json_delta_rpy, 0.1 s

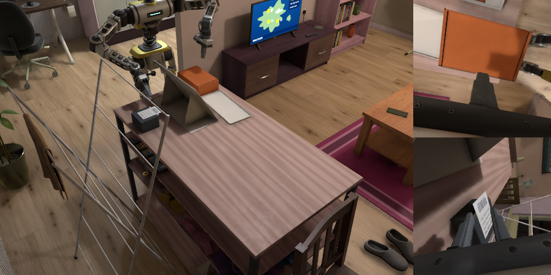R 643 -347 978, 90 -5 -44, 44 -2 90, 30. L 539 92 1061, 0 -14 -99, -100 -2 0, 0. Base. Camera 2235 -1042 2058, -64 44 -63, 57 82 -1

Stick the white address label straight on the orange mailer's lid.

{"right": {"position": {"x": -0.7, "y": -0.2, "z": -6.8}, "rotation": {"roll": -0.4, "pitch": -4.7, "yaw": 0.1}}}
